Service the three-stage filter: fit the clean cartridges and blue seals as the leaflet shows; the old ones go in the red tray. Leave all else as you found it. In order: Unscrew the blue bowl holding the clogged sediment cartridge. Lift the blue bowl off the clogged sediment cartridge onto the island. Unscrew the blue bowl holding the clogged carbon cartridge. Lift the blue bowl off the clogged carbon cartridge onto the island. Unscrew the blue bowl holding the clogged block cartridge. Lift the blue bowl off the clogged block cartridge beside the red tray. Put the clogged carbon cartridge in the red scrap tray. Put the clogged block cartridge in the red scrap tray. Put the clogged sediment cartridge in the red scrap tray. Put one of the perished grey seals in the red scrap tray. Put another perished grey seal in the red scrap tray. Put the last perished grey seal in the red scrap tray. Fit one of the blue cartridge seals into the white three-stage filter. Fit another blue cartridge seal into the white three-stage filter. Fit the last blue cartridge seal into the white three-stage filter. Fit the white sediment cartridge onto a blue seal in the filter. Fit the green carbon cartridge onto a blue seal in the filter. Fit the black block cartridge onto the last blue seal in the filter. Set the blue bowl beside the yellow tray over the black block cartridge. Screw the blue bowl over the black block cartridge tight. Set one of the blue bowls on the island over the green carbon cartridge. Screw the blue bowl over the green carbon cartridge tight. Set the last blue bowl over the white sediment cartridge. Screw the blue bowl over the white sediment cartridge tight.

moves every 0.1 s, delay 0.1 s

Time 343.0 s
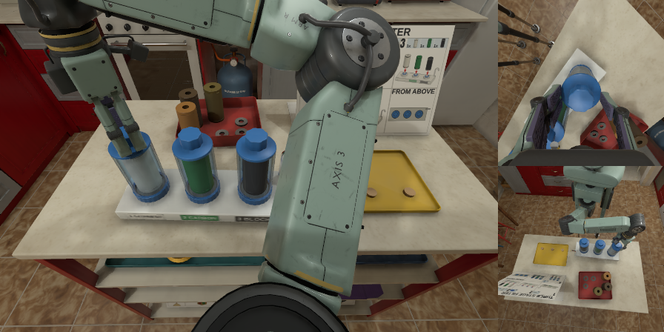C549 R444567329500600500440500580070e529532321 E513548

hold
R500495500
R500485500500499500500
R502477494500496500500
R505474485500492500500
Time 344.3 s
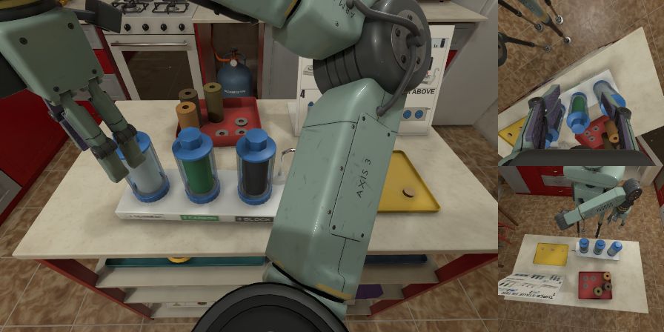C549 R456548297499600501412499547070e535528316 E513548

R506496483498494499500
R502499493
hold
R500500500500500500500
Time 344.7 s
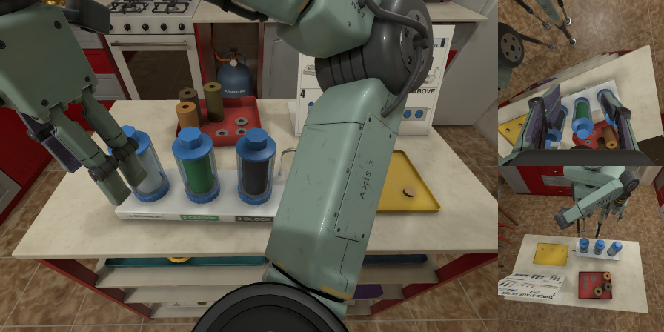C549 R459546289500600500407500538070e535527316 E513548

R500500500
hold
hold
hold
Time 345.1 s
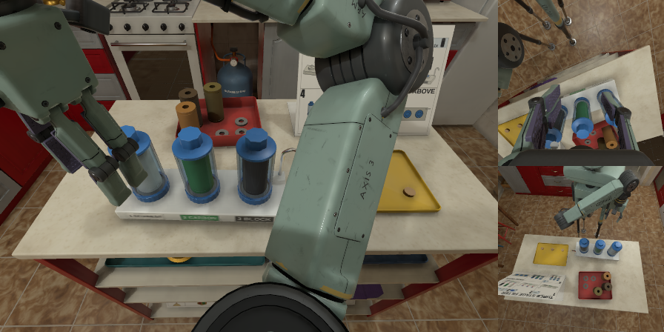C549 R459546289500600500407500538070e535527316 E513548

hold
hold
hold
hold
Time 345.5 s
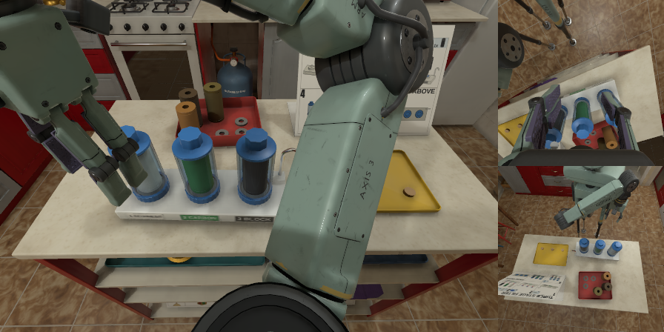C549 R459547289500600500407500538070e535527316 E513548

hold
hold
hold
hold
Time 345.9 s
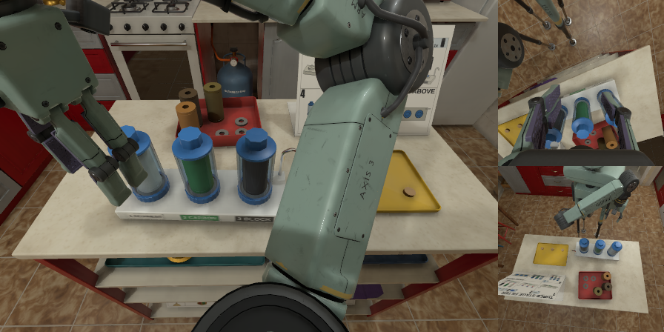C549 R459547289500600500407500538070e535527316 E513548

done
